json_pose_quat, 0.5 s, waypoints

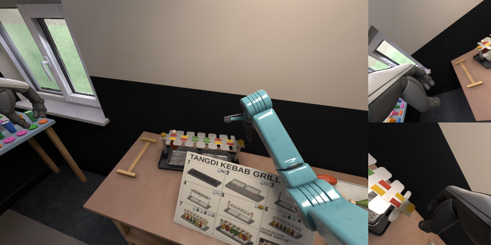R 569 -324 234, -11 -22 -97, 91 -41 -1, 21, tips 15 22 125, 15 72 126, 7 43 74. L 496 374 412, 0 0 -100, -100 1 0, 32, tips 15 -23 124, 24 -70 125, 6 -70 125. Base. Head -6 36. Camera 131 -1 642, 80 -8 -59, -10 -99 1
{"right": {"position": [0.569, -0.324, 0.234], "rotation": [0.064, 0.833, 0.539, -0.110], "gripper": 0.021, "thumb": [0.015, 0.022, 0.125], "index": [0.015, 0.072, 0.126], "middle": [0.007, 0.043, 0.074]}, "left": {"position": [0.496, 0.374, 0.412], "rotation": [0.001, 0.704, -0.710, 0.002], "gripper": 0.032, "thumb": [0.015, -0.023, 0.124], "index": [0.024, -0.070, 0.125], "middle": [0.006, -0.070, 0.125]}, "base": [0.000, 0.000, 0.000], "head": [-0.100, 0.635]}

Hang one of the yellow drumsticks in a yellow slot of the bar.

{"right": {"position": [0.568, -0.330, 0.233], "rotation": [0.061, 0.833, 0.538, -0.108], "thumb": [0.016, 0.022, 0.125], "middle": [0.006, 0.043, 0.074]}, "left": {"position": [0.495, 0.367, 0.415], "rotation": [-0.002, 0.704, -0.710, 0.000]}, "base": [-0.041, -0.108, -0.083]}
